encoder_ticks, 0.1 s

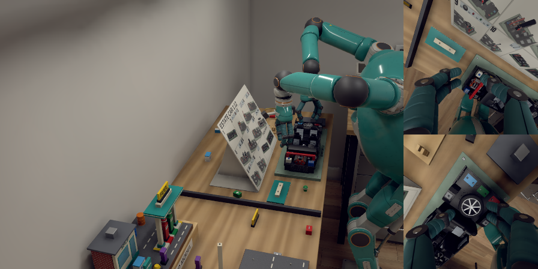R joints 123 51 -96 129 97 -68 -123, 340 -60 897, -1 0 -100, -73 -68 0, 57, tips 0 -37 145, 12 36 146, -12 37 147. L joints 132 96 -109 123 -73 78 -12, 401 309 969, -1 0 -100, 48 -88 0, 34, tips 0 26 145, 12 -25 146, -12 -25 147. Torso joints 428. Base. Camera 219 1649 1688, 31 -83 -46, -94 -32 -6
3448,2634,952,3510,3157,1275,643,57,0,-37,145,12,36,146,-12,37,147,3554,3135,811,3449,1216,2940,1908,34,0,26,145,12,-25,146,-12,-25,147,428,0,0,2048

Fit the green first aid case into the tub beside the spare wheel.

3474,2694,973,3524,3208,1249,699,36,0,-25,145,12,24,146,-12,25,147,3527,3166,809,3381,1214,2952,1883,34,0,27,146,12,-24,146,-12,-25,147,429,0,0,2048
